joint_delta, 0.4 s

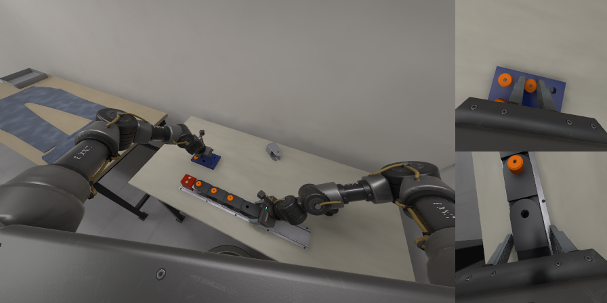R joints 64 33 -121 118 -18 -37 -108, 344 -89 37, 16 48 -86, 95 -31 0, 74. L joints 74 22 -119 72 -28 -19 -60, 653 191 31, 45 -14 -88, -29 -96 0, 25. Torso joints 917. Base. Camera 125 9 746, 61 7 -79, 12 -99 0

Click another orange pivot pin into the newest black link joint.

R518503504524479492525500 L518511505531483492507488 B500500500
